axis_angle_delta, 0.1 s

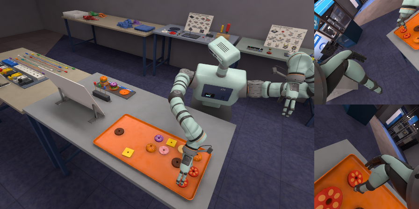R 772 -109 56, 1 0 -100, 97 -25 1, 62, tips 13 2 105, 18 77 106, 3 76 105. L 483 244 331, 0 0 -100, -100 0 0, 81, tips 13 10 103, 18 -89 104, 3 -90 105. Base. Camera 1221 -133 782, -77 -20 -61, -28 96 4

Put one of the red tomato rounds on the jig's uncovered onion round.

right position: 0.0 0.0 0.0; rotation: 0.39 0.87 0.30 0.1; gripper: 6.1; index: 0.0 -0.1 0.0; middle: 0.0 -0.1 0.0
left position: 0.0 0.0 0.0; rotation: 0.99 -0.11 0.01 0.1
base: 0.0 0.0 0.0
